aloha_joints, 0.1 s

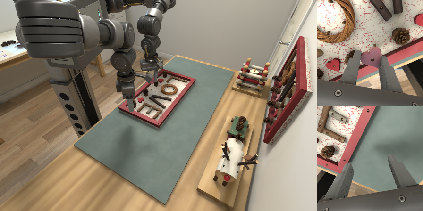R joints 115 41 -119 136 -69 5 -21, 390 -273 145, 0 0 -100, 38 -92 0, 60. L joints 100 -2 -108 107 -70 5 -43, 417 -4 91, 0 1 -100, -87 -48 0, 31. Torso joints 752. Base. Camera 619 -780 630, -15 72 -68, 98 21 0
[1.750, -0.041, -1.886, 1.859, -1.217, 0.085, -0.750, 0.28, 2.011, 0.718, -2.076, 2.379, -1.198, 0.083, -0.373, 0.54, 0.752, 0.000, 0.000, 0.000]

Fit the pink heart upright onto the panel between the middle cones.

[1.707, -0.064, -1.911, 1.829, -1.201, 0.045, -0.756, 0.00, 2.011, 0.717, -2.076, 2.377, -1.198, 0.084, -0.373, 0.54, 0.752, 0.000, 0.000, 0.000]
